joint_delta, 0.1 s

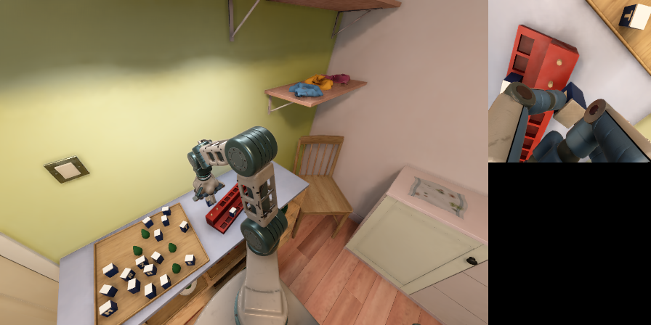R joints 44 -52 6 122 4 49 10, 506 -86 954, 7 -4 -100, 99 -9 7, 19, tips 0 -18 157, -23 0 98, 0 19 158, -21 0 125. Torso joints 592. Base. Camera 6 108 1576, 61 -50 -62, -64 -77 0

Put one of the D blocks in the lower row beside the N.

R573489461550511473331485t500507497i500500500m500487494r500500500 B500500500
